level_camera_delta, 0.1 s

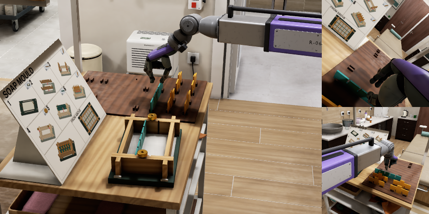R -6 755 1703, -1 100 0, -98 -1 19, 18, tips 15 31 122, 24 63 123, 6 64 123, -8 31 78, -18 32 70. Base. Camera 851, 0 45 89, 100 -1 0

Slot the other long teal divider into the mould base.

R500510505501501500501t500500500i499500500m500500500r499500500l500500501 B500500500
